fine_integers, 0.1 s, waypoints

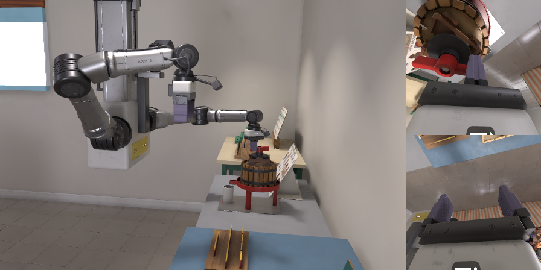R 381 -441 616, 0 0 -100, 0 -100 0, 94. L 578 441 340, 0 0 -100, -85 -52 0, 0. Base. Camera 604 -1496 749, -15 97 -18, 99 16 2
38082,-44143,61592,31407,3,1,9400,57803,44065,34019,27379,-15348,-16,0,0,0,0

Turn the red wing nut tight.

38094,-44076,61509,31415,2,1,9400,57767,43749,35291,27348,-15408,-44,0,0,0,0
